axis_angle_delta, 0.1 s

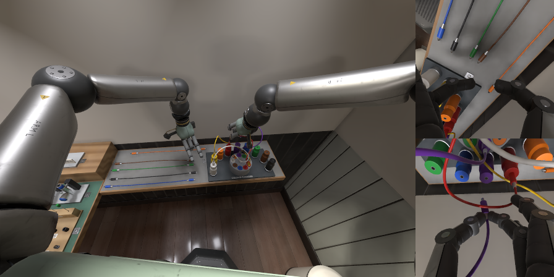R 646 -115 1037, 53 4 -84, -16 99 -6, 0, tips 0 -7 144, 23 48 152, 0 11 148, -23 50 150. L 594 147 966, -6 -4 -100, 80 59 -8, 26, tips 0 23 129, 23 -100 131, 0 -21 131, -23 -103 129. Base. Camera 138 6 1513, 69 6 -72, 8 -100 0

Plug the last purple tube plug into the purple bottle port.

right position: -0.1 0.1 -2.1; rotation: 0.60 0.14 0.79 0.1; thumb: 0.0 2.0 -1.1; index: 0.0 0.0 0.0; middle: 0.0 -3.5 -2.1; ring: 0.0 0.0 0.0
left position: 0.8 -1.2 -2.7; rotation: 0.04 -0.03 -1.00 13.8; gripper: 2.5; thumb: 0.0 0.0 0.0; index: 0.0 -0.3 -0.2; middle: 0.0 0.0 0.0; ring: 0.0 0.0 0.0
base: 0.0 0.0 0.0
